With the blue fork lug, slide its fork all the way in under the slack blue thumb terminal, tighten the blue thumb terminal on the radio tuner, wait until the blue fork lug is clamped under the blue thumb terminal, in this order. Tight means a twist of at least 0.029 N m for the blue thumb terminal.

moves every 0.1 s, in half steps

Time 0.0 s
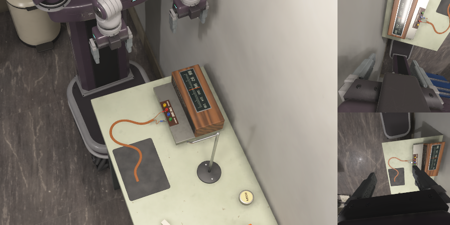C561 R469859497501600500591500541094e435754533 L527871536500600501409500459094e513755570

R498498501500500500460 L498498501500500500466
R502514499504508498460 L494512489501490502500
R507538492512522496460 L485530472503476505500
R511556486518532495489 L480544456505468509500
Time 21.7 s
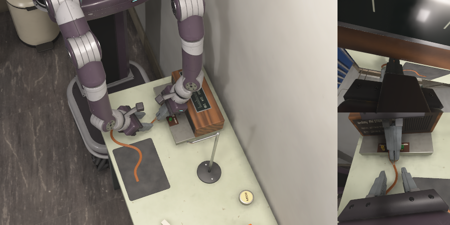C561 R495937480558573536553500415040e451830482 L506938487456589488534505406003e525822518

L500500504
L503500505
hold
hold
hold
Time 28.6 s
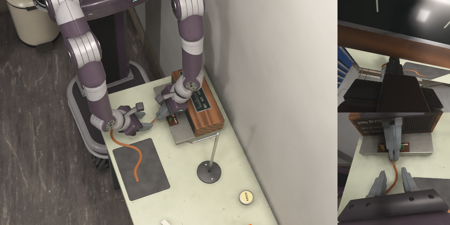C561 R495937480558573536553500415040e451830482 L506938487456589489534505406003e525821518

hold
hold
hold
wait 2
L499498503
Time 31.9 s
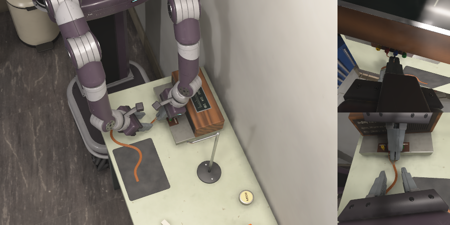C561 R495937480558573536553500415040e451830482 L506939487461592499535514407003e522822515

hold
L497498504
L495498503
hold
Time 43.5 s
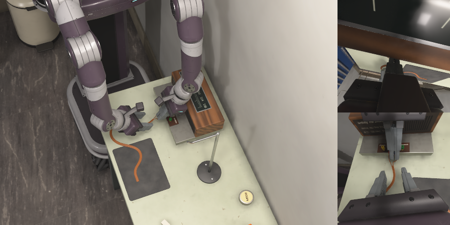C561 R495937480558573536553500415040e451830482 L506939487458590492534508406003e524822517

L506500503
L504498503
hold
hold
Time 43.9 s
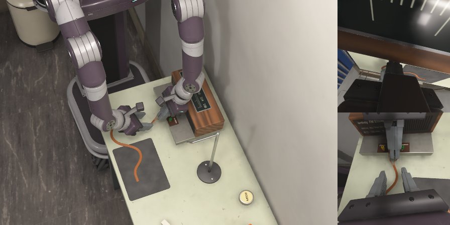C561 R496937480558573536553500415040e451830482 L507939487458590492534508406003e525822517

hold
hold
hold
L502498504
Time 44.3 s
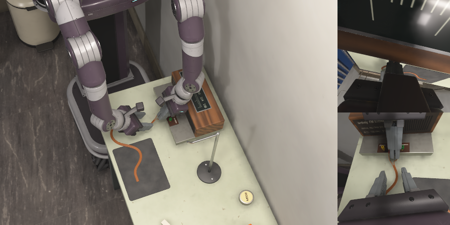C561 R496937480558573536553500415040e451830482 L507939487458590492534508406003e525822517

L505498504
L507498505
L507498505
L507498505
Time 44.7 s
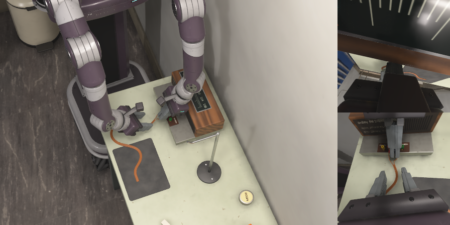C561 R495937480558573536553500415040e451830482 L508939487457590492534508406003e526822518

hold
hold
hold
hold
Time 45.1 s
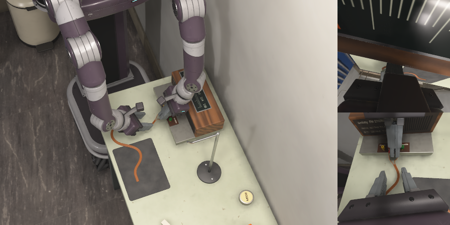C561 R495937480558573536553500415040e451830482 L508939488457590492534508406003e526822518

R510504502500498500480
R520508503500496500500
R525510505500494500500
R523512506
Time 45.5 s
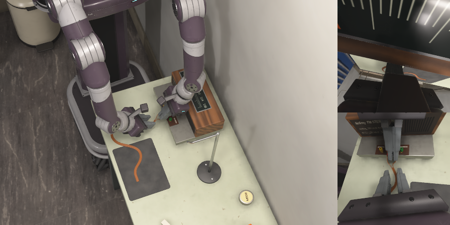C561 R499939480557573539556500417020e453833483 L508939488457590492534508406003e526822518

R516512505498498501500
R507512505
R503514505
R503514505
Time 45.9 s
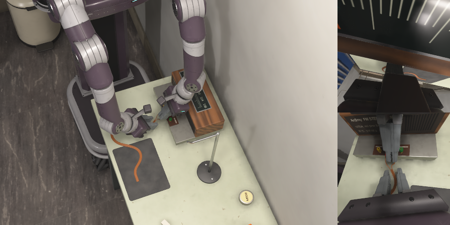C561 R501942481556573538556500417020e455836484 L508939488457590492534508406003e526822518

hold
R499502503
hold
R499498503500500500480
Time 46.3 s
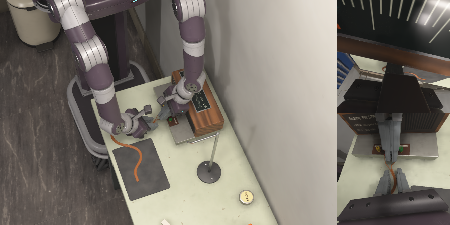C561 R501943481556573538556500417020e455837484 L508939488457590492534508406003e526822518

R501498502
hold
hold
hold
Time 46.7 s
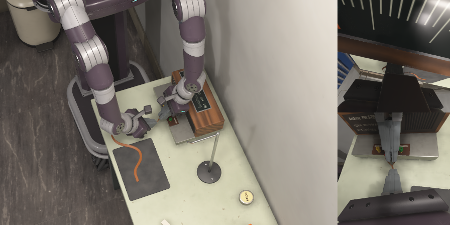C561 R501943481556573538556500417000e455837484 L508939488457590492534508406003e526822518

hold
hold
hold
hold
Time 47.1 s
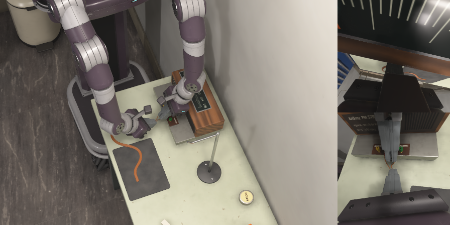C561 R501943481556573538556500417000e455837484 L508939488457590492534508406003e526822518

hold
hold
R499498503500500500522
hold
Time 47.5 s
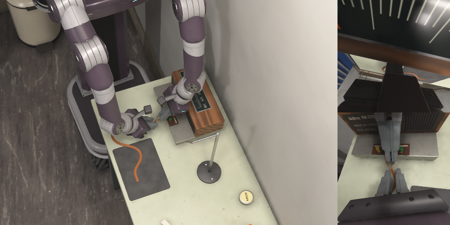C561 R501943481556573538556500417022e455837484 L508939488457590492534508406003e526822518

hold
hold
R502498504500498500500
R504498507500492500500
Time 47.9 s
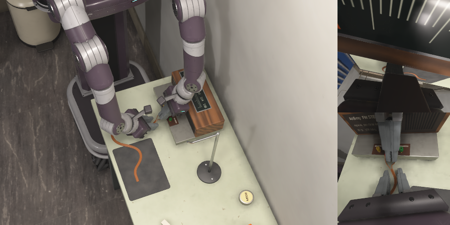C561 R502943481556573539557500418022e455837484 L508939488457590492534508406003e526822518

R506498508499490498500
R506498508499488498500
R505498509500490500500
hold
